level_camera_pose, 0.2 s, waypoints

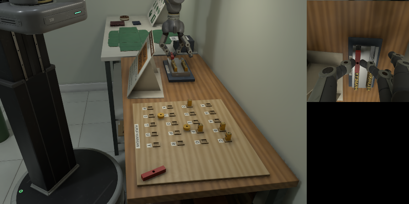R 100 463 1251, 0 100 0, 100 0 8, 9, tips 0 -18 175, 30 95 176, 0 14 177, -30 95 176. Base. Camera 1372, 0 53 85, 100 0 0
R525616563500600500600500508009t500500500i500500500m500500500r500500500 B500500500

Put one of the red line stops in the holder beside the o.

R525617563500600500600500508000t500510496m500484493
